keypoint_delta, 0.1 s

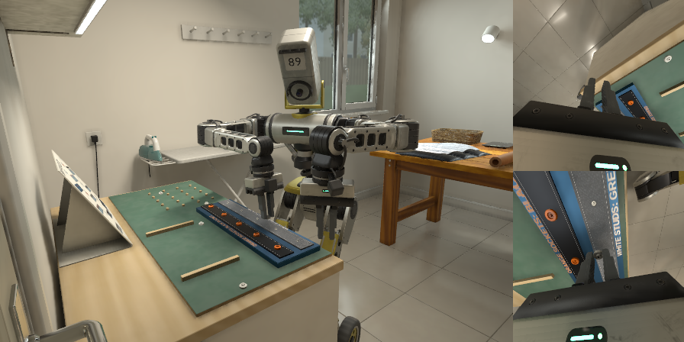R 20 369 906, 7 99 -10, 83 0 56, 16. L 145 313 646, 0 100 0, -96 0 26, 14. Base. Camera 1245, -1 25 97, 100 4 0

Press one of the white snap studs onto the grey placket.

R513513499514500510487500491 L500500500 B500500500
